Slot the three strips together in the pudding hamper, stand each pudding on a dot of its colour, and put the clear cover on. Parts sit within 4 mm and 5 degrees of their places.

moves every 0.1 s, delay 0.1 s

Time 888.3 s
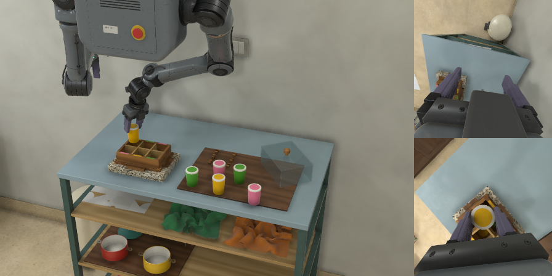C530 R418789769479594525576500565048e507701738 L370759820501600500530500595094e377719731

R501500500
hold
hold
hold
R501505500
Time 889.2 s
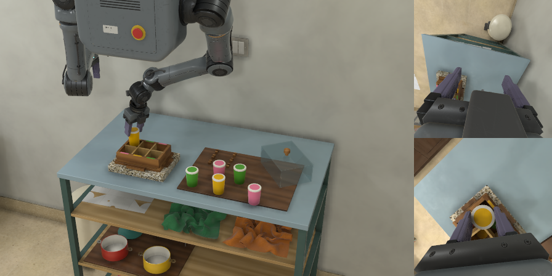C530 R418794769478594525576500565048e506701737 L370759820501600500530499596094e377719731

R500513500
R500509500
R500506500500500500508
R500503500
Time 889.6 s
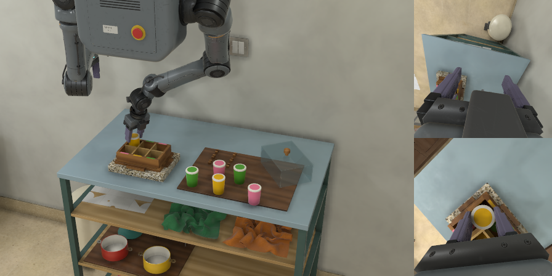C530 R418800769478594525576500565048e503702736 L370759820501600500530499596094e377719731

hold
hold
hold
hold
R501491499
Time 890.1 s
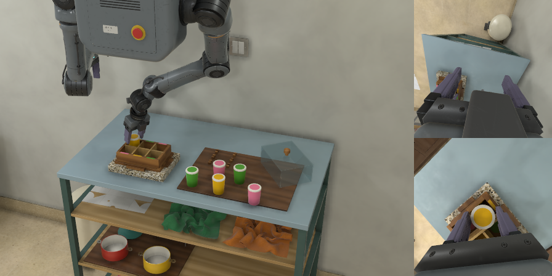C530 R418801769478594525576500565056e503702736 L370759820501600500530499596094e377719731

R503483498
R509484496500502500500
R516489492500505500510
R528494486500508500500
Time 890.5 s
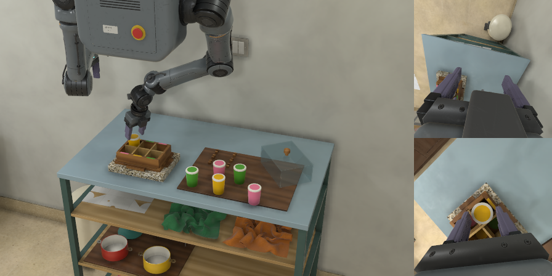C530 R420795768479594526577500564056e507701737 L370759820501600500530499596094e377719731

R538497482500510500500
R545499479500511500500
R546501478500512500500
R547503478500512500500e540496478
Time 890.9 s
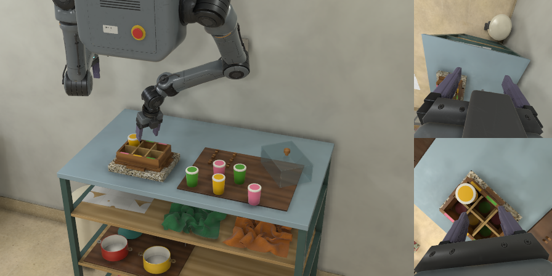C530 R436793760482594528585500552066e523701731 L370759820501600500530499595094e377719731

R547503478500512500500
R547504478500512500500
R547504479500512500500
R547504478500512500500
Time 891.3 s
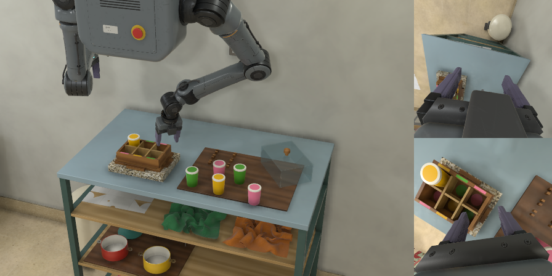C530 R457795751488594531594500535066e541698722 L370759820501600500530499596094e377719731

R547505478500512500500
R547505479500512500500
R546505479500512500500
R547505478500512499500
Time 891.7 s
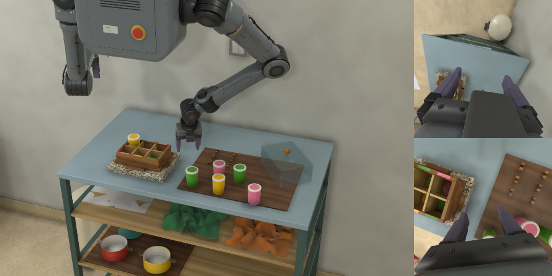C530 R478797741494594533599501517066e554692714 L370759820501600500530499595094e377719731

R546505478500511500500e521488472
R541505481500510500500e518490468
R536505483500509500500e514492473
R527504488500507500500e510492484
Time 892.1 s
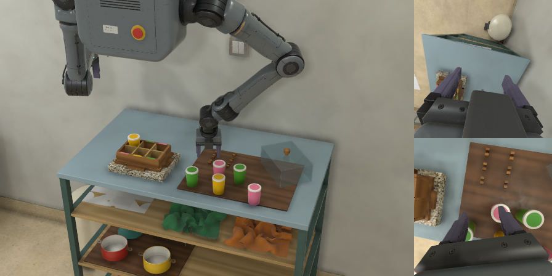C530 R498799732500594533600500500066e564686702 L370759820501600500530499596094e377719731

R518502492500505500500
R509501496
hold
hold
